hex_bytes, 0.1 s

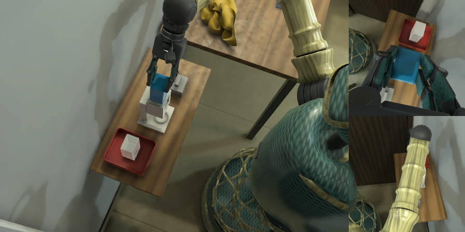R 8 920 503, -19 88 -44, -94 -3 35, 43. Camera 1193, 5 92 39, 100 -5 0

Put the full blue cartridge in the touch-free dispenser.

7CB8048718097EF805BFB
